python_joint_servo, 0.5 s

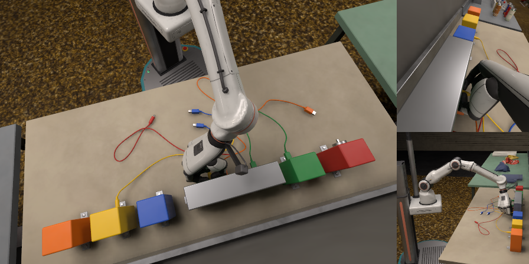R joints 19 51 66 -49 63 108, 775 -333 850, 42 5 -90, -45 -86 -25, 0, tips 19 52 153, 26 80 157, 9 64 89, -14 62 79, -32 60 72. Torso joints 479. Base. Camera 815 -380 1510, -29 16 -94, 60 80 -4
arm.servo_j([0.326, 0.886, 1.148, -0.861, 1.102, 1.887])
arm.gripper.move(0.000)
arm.move_thumb(0.019, 0.052, 0.153)
arm.move_index(0.026, 0.080, 0.157)
arm.move_middle(0.009, 0.064, 0.089)
arm.move_ring(-0.014, 0.062, 0.079)
arm.move_little(-0.032, 0.060, 0.072)
torso.move(0.479)
base.move(0.000, 0.000, 0.000)

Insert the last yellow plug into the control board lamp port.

arm.servo_j([0.326, 0.797, 1.333, -0.887, 0.922, 2.050])
arm.gripper.move(0.020)
arm.move_thumb(0.025, 0.035, 0.156)
arm.move_index(0.024, 0.092, 0.157)
arm.move_middle(0.009, 0.063, 0.099)
arm.move_ring(-0.014, 0.059, 0.088)
arm.move_little(-0.030, 0.056, 0.079)
